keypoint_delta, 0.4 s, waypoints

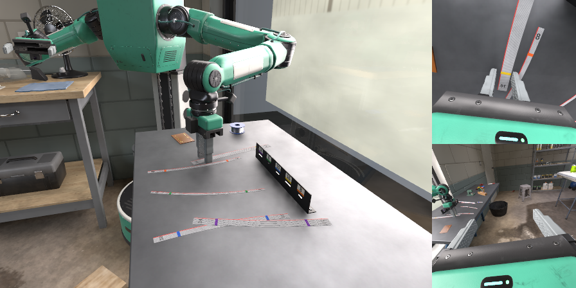R -613 63 895, 39 10 -92, -91 -9 -39, 110. L -32 311 620, 0 100 1, 51 1 -86, 29. Camera 1173, 0 41 91, 100 1 0

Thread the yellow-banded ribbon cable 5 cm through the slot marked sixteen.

R500500499 L482501487500501496496500504
